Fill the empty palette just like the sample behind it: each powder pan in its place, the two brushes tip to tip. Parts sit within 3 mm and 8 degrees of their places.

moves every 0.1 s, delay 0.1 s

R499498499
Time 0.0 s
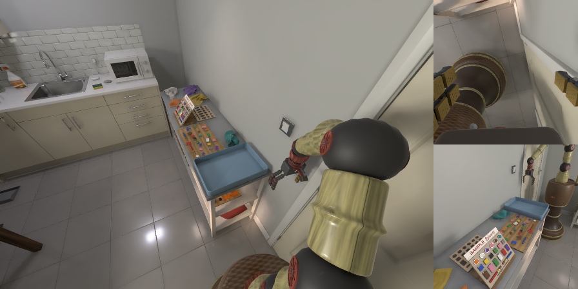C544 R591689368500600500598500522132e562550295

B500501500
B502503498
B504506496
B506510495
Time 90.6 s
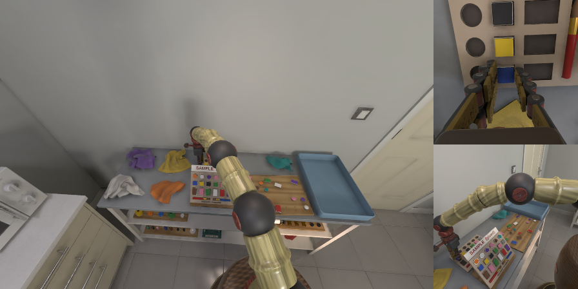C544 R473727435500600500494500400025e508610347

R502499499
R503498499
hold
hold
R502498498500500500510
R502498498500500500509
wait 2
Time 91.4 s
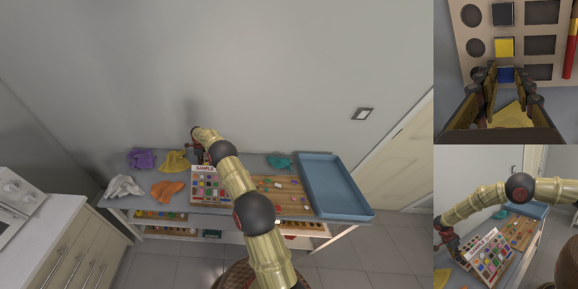C544 R473727435499600500494500400025e508610347

hold
hold
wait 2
R501498499
hold
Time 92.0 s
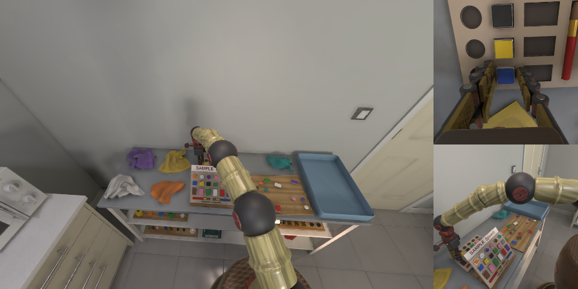C544 R473727435500600500494500400034e508610347

hold
hold
R501487499
R504478499500498500500
R515477496500491500500
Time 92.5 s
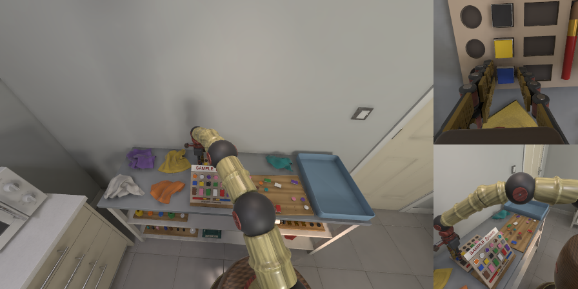C544 R474726435500600500494500400034e508609347

R530486491500482500500
R544491487500473500500
R553491485500467500500
R556492482500465500500
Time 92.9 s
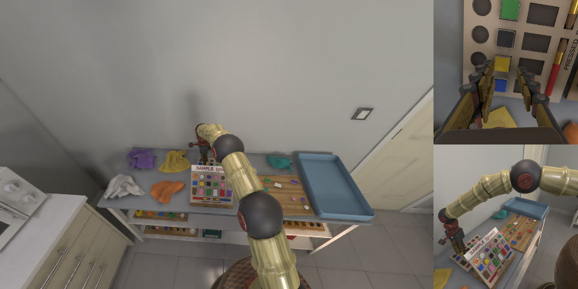C544 R487719432500600501524501403034e517596343

R556493481499464500500
R555495479499464499500
R555496479500464499500
R554496478500464499500
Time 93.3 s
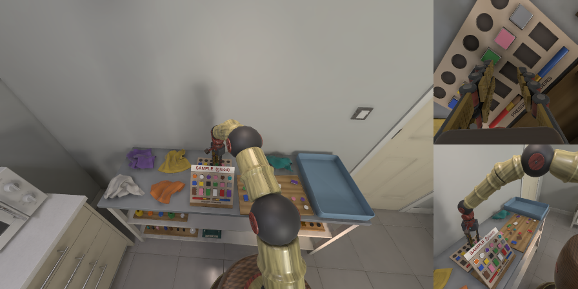C544 R509718424500600501569501428034e529585339

R554496477499463499500
R554497475499463499500
R553498474499465499500
R552498473500474499500
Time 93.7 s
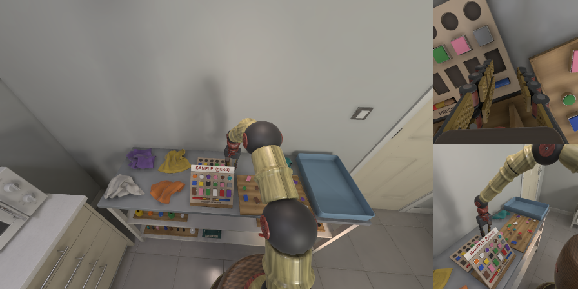C544 R532717414500600501596500473034e540578333

R552498472500484500500
R551499471499493500500
R550500470499498499500
R549501469
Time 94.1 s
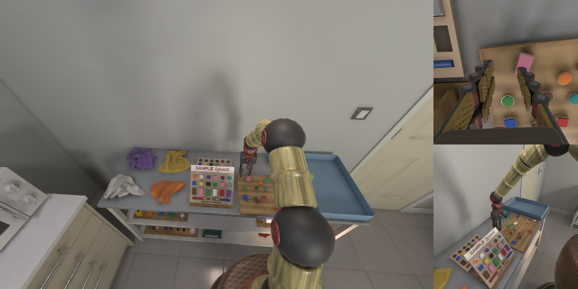C544 R553717403499600500600501494034e551573328

R548501468
R545502468
R540503470
R531503477
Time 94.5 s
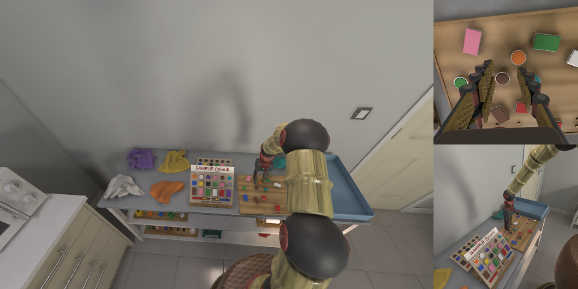C544 R572719390499600500600501494034e560569322

R521503484
R510502490
R502500496
hold
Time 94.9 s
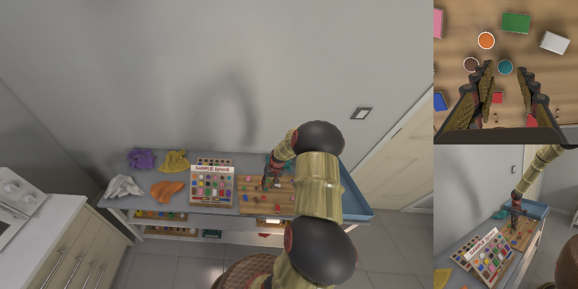C544 R580720385500600500600500494034e563569321

hold
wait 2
R499498499
R498498500
hold
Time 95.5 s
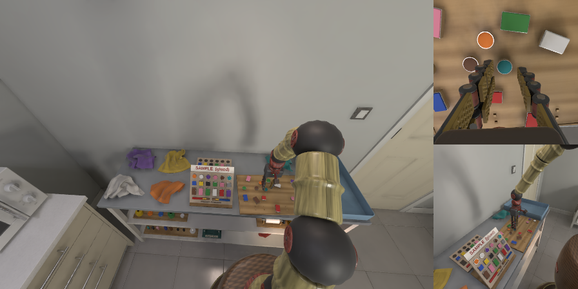C544 R580720385500600500600500493034e563569321

hold
Re499504498
hold
R499504498
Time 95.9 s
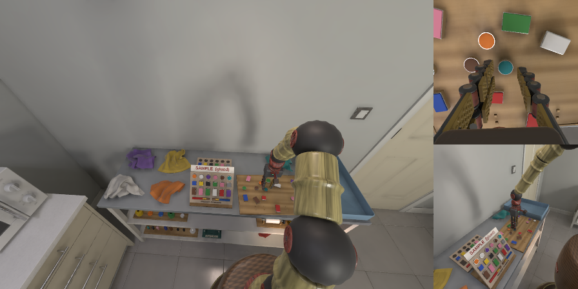C544 R580720385500600500600500493034e563570320

R499515498
R499520499
R500514500
R499506499
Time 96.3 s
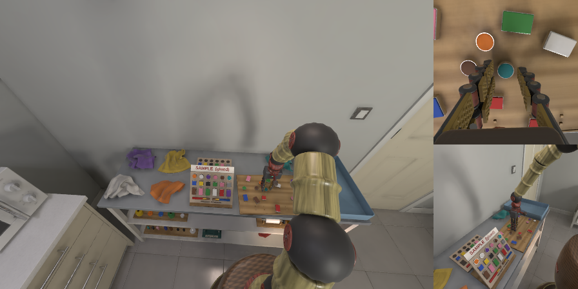C544 R580727385500600499600500493034e564574324

hold
hold
R500498499
hold
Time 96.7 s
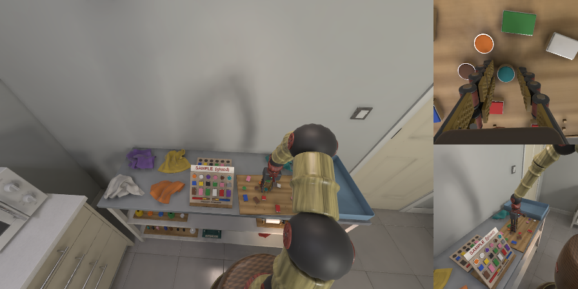C544 R580728385500600500600500493034e564574324

hold
R499498499500500500486
hold
hold
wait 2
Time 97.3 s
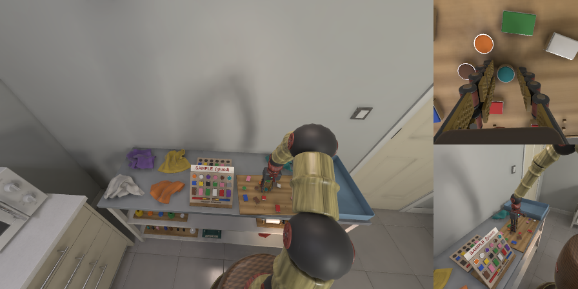C544 R580728385500600500600500493033e564574324

hold
hold
hold
R500496499501500500495
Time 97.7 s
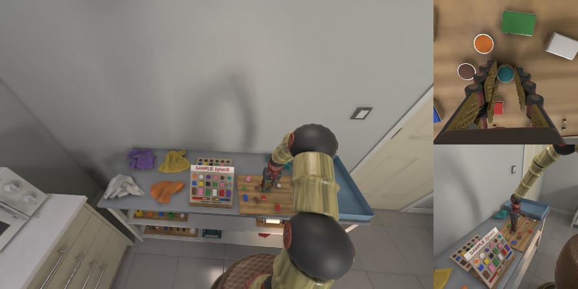C544 R580728385500600500600500493024e564574324

R500487499
R498478500
R489478508
R479485518
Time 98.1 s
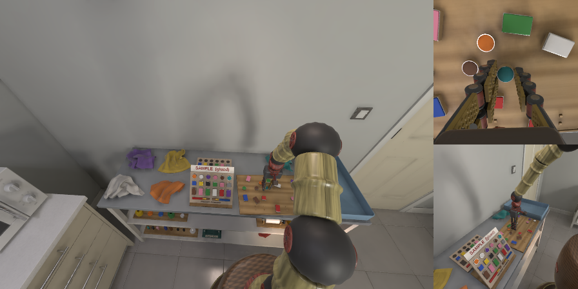C544 R578721386500600501600500493024e562570321

R470490530
R464493537
R461494540
R460495539
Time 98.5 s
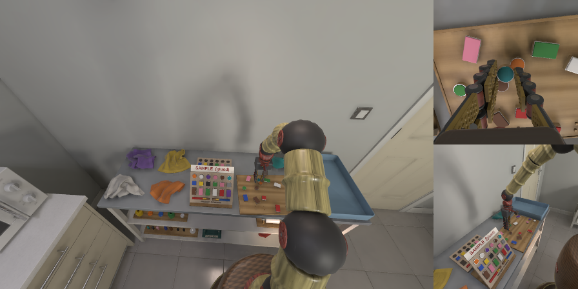C544 R564719401501600499600499493024e555574328

R460496539
R460497538
R461498539
R461499539
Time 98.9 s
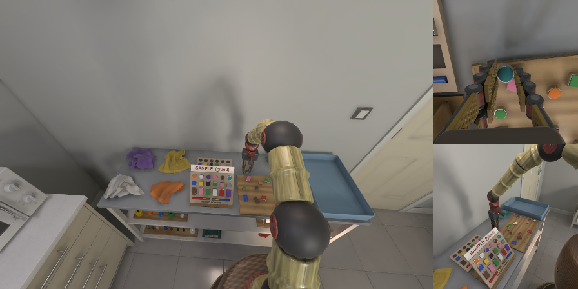C544 R550718415501600500600499493024e548579334

R461502539
R461502539
R464503536
R467504533
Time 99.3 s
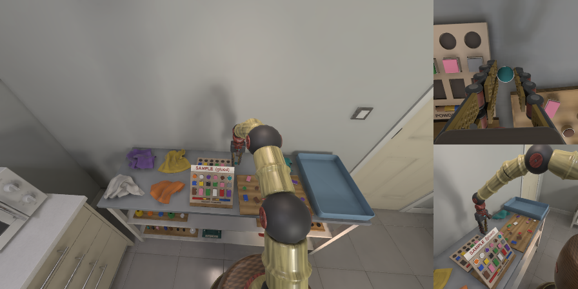C544 R532719434501600499600499493024e538593345

R474505525
R482505517
R492503508
hold
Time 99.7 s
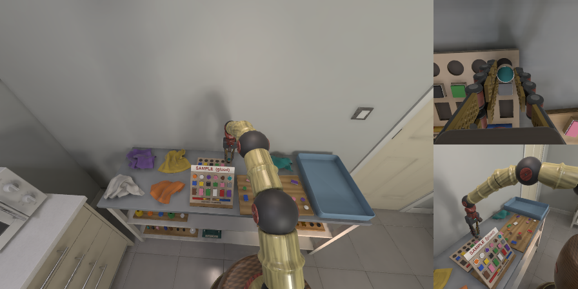C544 R524722442500600500600500494024e535601349

R501498499
hold
hold
hold
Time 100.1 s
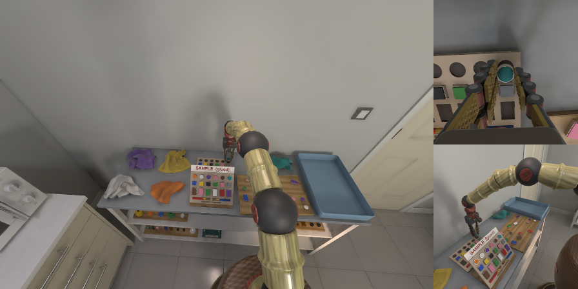C544 R524722442500600500600500493024e534602350

R501499499
hold
hold
R501498499
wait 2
R500505499
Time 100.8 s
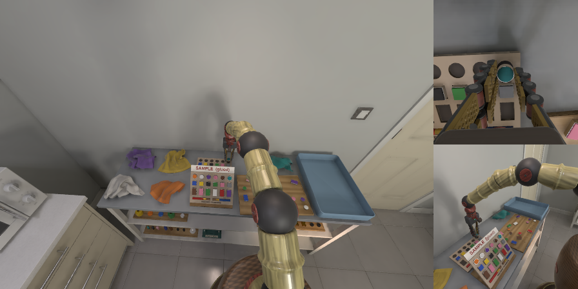C544 R524722442500600500600500493024e534602350

R500511498
R500513498
R500508499
R500503499
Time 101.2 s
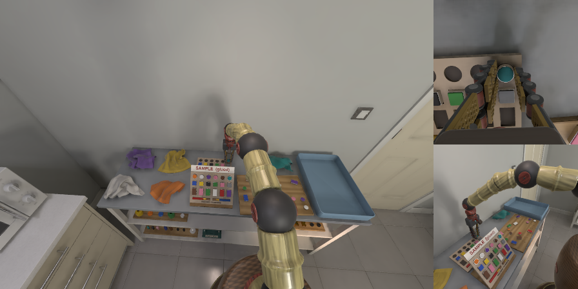C544 R524727442500600500600500493024e534605351

hold
hold
R501499499500500500510
hold
hold
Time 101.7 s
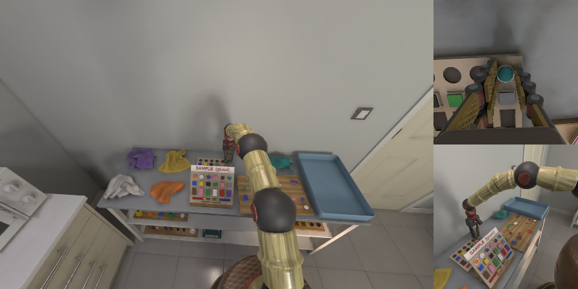C544 R524727442500600500600500493024e534605351

hold
hold
hold
hold
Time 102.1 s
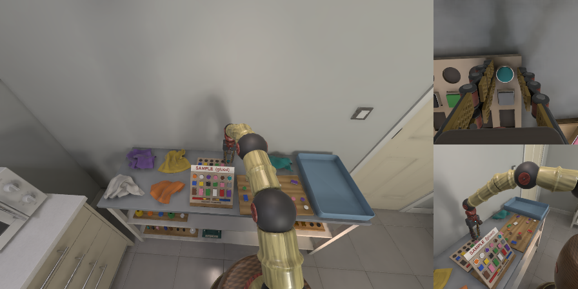C544 R524727442500600500600500494034e534605351

hold
R500488499
R502478497
R509476488500500500500
R518483476
R527488465
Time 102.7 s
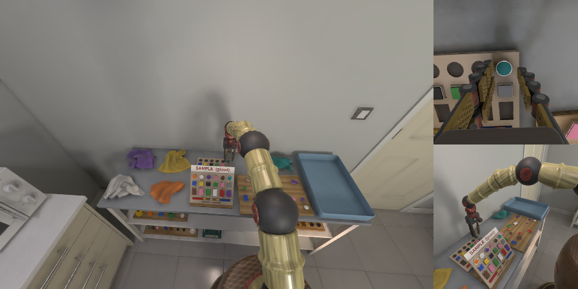C544 R526721439500600500600500494034e536596347

R532490458
R534493454
R535494454
R535496454
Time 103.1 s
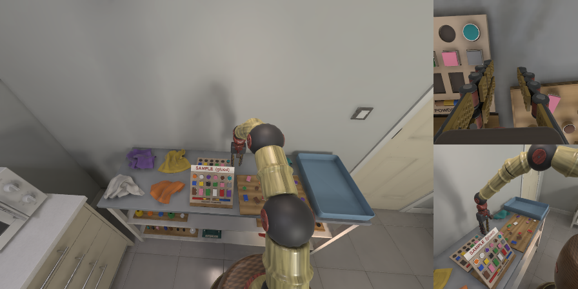C544 R537718425500600501600500494034e541585339

R534497454
R534499454
R534500454
R532502456
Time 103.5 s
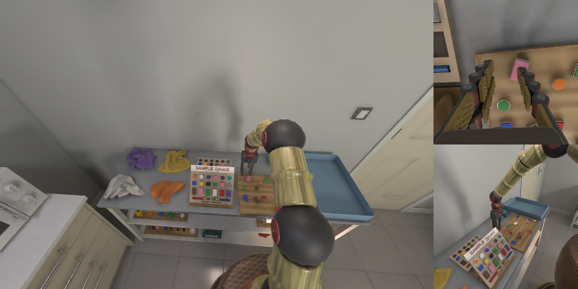C544 R552717406500600501600500494034e549575329

R529503461
R523505470
R516506478
R507503488
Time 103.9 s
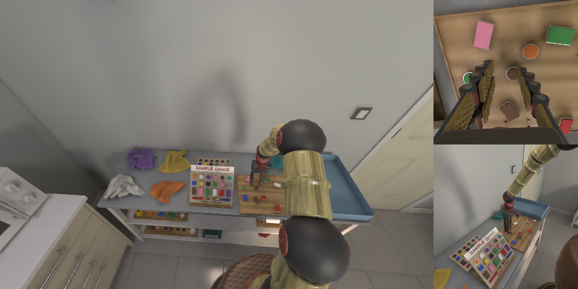C544 R564720389500600501600500493034e555570322

R502500495
hold
hold
hold
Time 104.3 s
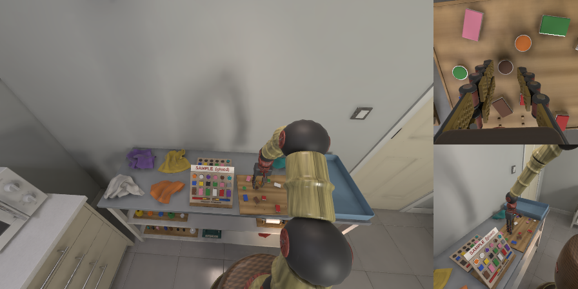C544 R566720387500600500600500494034e556569322

hold
R499498499
hold
R499498499
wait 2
R500509499
R500519499
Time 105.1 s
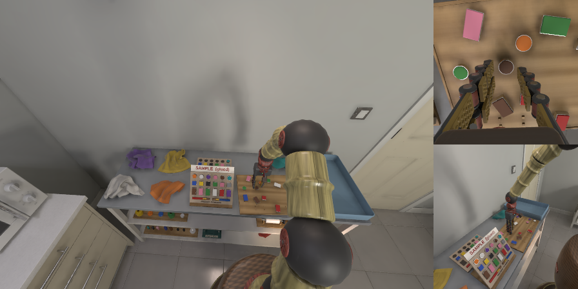C544 R566720387500600500600500494034e556570322

R500519499
R500510500
hold
hold
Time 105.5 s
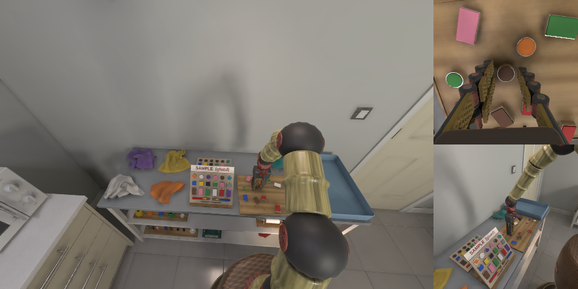C544 R566728387500600500600500494034e556574325

hold
hold
R500499499500500500486
hold
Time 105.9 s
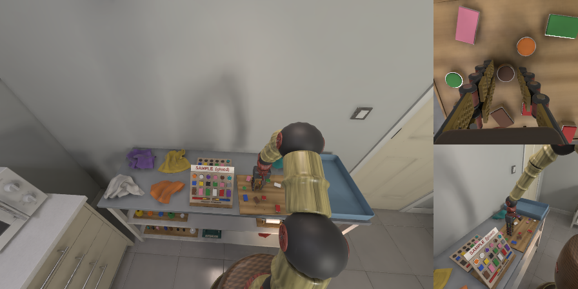C544 R566728387500600500600500494034e556574325

hold
hold
hold
hold
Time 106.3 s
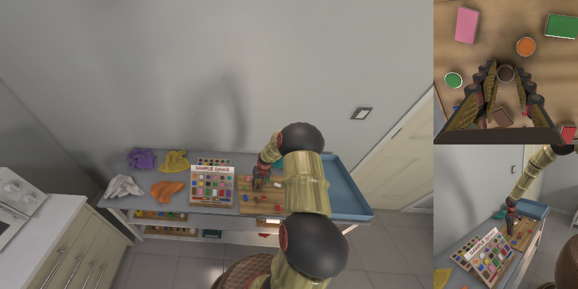C544 R566728387500600500600500493025e556574325

R499496499
R499487499500500500495
R498477500
R491478508500503500500
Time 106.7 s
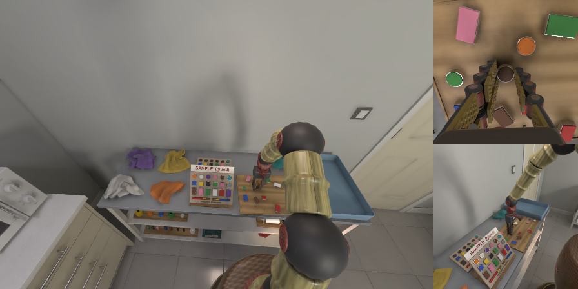C544 R566725387500600500600500494024e556571323

R481485517500507500500
R472491529500510500500
R465493537500511500500
R463495538500512500500
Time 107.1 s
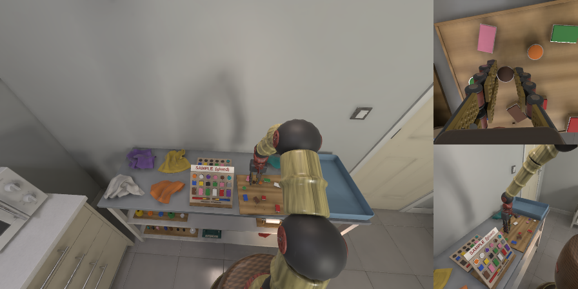C544 R559719395500600500599500485024e552571326

R463495537501513500500
R463496537501513501500
R464497538501513501500
R464499538501513501500
